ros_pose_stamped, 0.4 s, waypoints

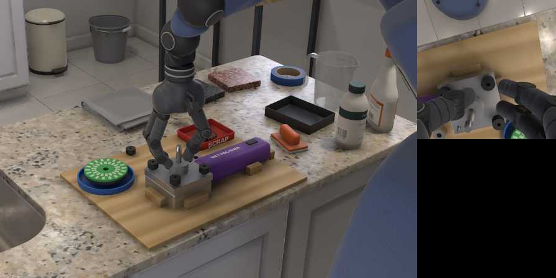R 623 57 1056, 0 1 -100, 34 94 1, 27, tips 0 -25 176, 15 24 178, -15 24 178. Base. Camera -369 880 1784, 65 -60 -47, -66 -75 4
pose: {position: {x: 0.6231, y: 0.0567, z: 1.0564}, orientation: {x: 0.171, y: 0.985, z: 0.003, w: 0.001}}
gripper: {position: 0.0266}
thumb: {thumb_x: 0.0000, thumb_y: -0.0251, thumb_z: 0.1762}
index: {index_x: 0.0152, index_y: 0.0239, index_z: 0.1779}
middle: {middle_x: -0.0152, middle_y: 0.0241, middle_z: 0.1777}
base: {forward: 0.0000, left: 0.0000, turn_left: 0.000}

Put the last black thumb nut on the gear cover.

pose: {position: {x: 0.6632, y: 0.0480, z: 1.0849}, orientation: {x: -0.181, y: 0.983, z: 0.002, w: 0.001}}
gripper: {position: 0.0268}
thumb: {thumb_x: 0.0000, thumb_y: -0.0252, thumb_z: 0.1758}
index: {index_x: 0.0152, index_y: 0.0248, index_z: 0.1774}
middle: {middle_x: -0.0152, middle_y: 0.0234, middle_z: 0.1778}
